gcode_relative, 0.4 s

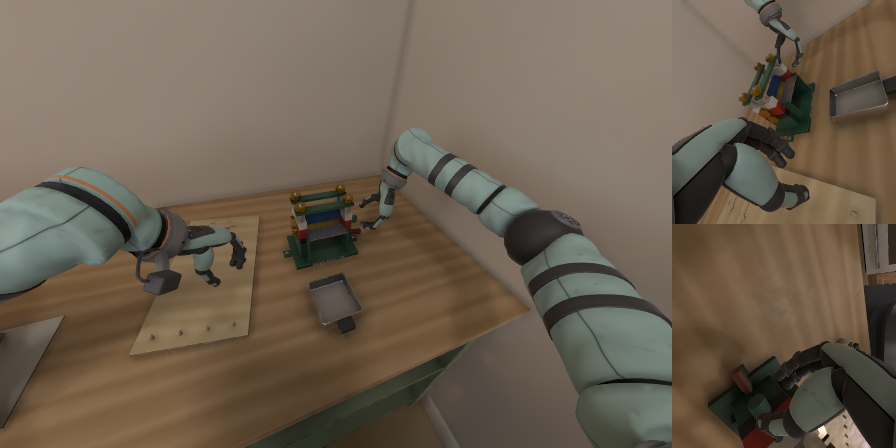R 635 -236 109, 54 49 -68, -79 3 -61, 37, tips 12 14 105, 20 64 106, 5 64 105. L 459 85 162, 0 0 -100, -76 65 0, 30, tips 12 -18 105, 20 -61 105, 5 -61 105. Base. Camera 175 -23 476, 75 -22 -63, -24 -97 4

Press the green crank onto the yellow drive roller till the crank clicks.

T1 G91 G1 X-3.4 Y-20.7 Z13.2 A0.0 B0.0 C0.0 S37.6
T2 G91 G1 X-0.3 Y-0.4 Z0.2 A0.0 B0.0 C0.0 S29.9
